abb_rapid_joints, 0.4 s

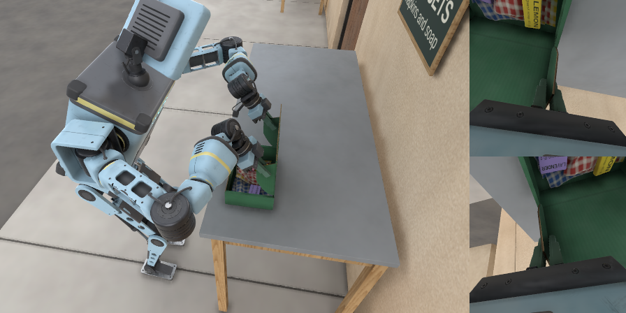R joints 118 35 -83 116 54 -88 79, 567 -116 196, 64 2 -76, -2 100 1, 8. L joints 122 37 -88 117 56 -84 79, 567 129 196, 64 -2 -77, 3 100 0, 8. Torso joints 387. Base. Camera 583 -818 973, -12 69 -71, 98 17 0
T_ROB_R: MoveAbsJ [118.5,34.8,-83.3,116.2,53.6,-88.1,79.1], vmax, fine, tool0;
T_ROB_R: g_MoveTo 8.1;
T_ROB_L: MoveAbsJ [122.3,37.4,-87.7,116.9,55.8,-84.3,78.8], vmax, fine, tool0;
T_ROB_L: g_MoveTo 8.2;
Set_torso [386.7];
Set_base [0.0,0.0,0.0];

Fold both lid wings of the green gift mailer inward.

T_ROB_R: MoveAbsJ [119.8,27.4,-84.7,111.9,53.2,-98.5,93.1], vmax, fine, tool0;
T_ROB_R: g_MoveTo 8.9;
T_ROB_L: MoveAbsJ [122.6,30.0,-87.9,113.3,55.0,-95.3,93.0], vmax, fine, tool0;
T_ROB_L: g_MoveTo 9.0;
Set_base [0.0,-0.1,0.0];
